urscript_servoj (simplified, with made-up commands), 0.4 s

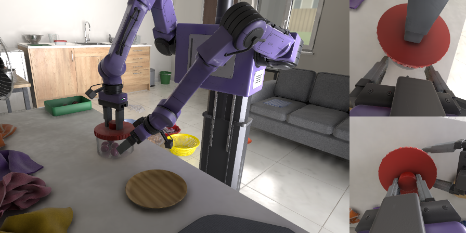R joints 145 -15 -1 121 37 -30 161, 424 -215 891, 1 -1 -100, -13 99 -1, 42. L joints 109 -7 37 100 -48 12 -24, 410 -149 829, 12 -70 -71, -99 -17 0, 94. Torso joints 760. Base. Camera 963 431 1234, -77 -54 -35, -58 81 5
right: servoj([2.5272, -0.2645, -0.0161, 2.1062, 0.6450, -0.5252, 2.8187])
right: rq_move(140)
left: servoj([1.8970, -0.1179, 0.6506, 1.7375, -0.8388, 0.2172, -0.4241])
left: rq_move(0)
set_torso([0.760])
set_base([0.000, 0.000, 0.0000])

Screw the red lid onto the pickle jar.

right: servoj([2.5158, -0.2609, -0.0153, 2.0996, 0.6471, -0.5270, 2.8195])
right: rq_move(153)
left: servoj([1.8971, -0.1122, 0.6514, 1.7387, -0.8409, 0.2149, -0.4233])
set_base([0.000, 0.000, -0.0002])
